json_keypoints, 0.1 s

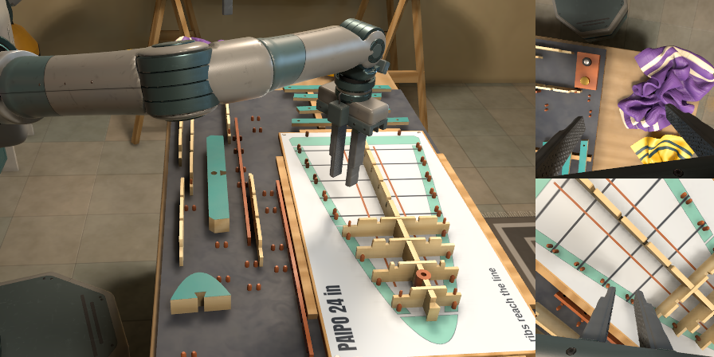R 666 -484 980, 1 -1 -100, 31 -95 1, 30. L 639 172 1105, 0 0 -100, 0 100 0, 128. Base. Camera 138 -1313 1620, 34 76 -56, 92 -38 4
{"right": {"points": [664.7, -482.3, 1100.0, 658.0, -460.0, 979.7, 673.7, -507.5, 980.4]}, "left": {"points": [638.9, 172.5, 1225.4, 638.6, 246.5, 1105.5, 638.5, 98.5, 1105.4]}, "base": [0.0, 0.0, 0.000]}

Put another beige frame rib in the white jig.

{"right": {"points": [587.5, -478.9, 1099.7, 570.7, -460.7, 979.6, 604.7, -497.4, 979.8]}, "left": {"points": [638.7, 172.2, 1225.5, 638.5, 246.4, 1105.6, 638.5, 98.4, 1105.4]}, "base": [-0.1, 0.0, 0.000]}
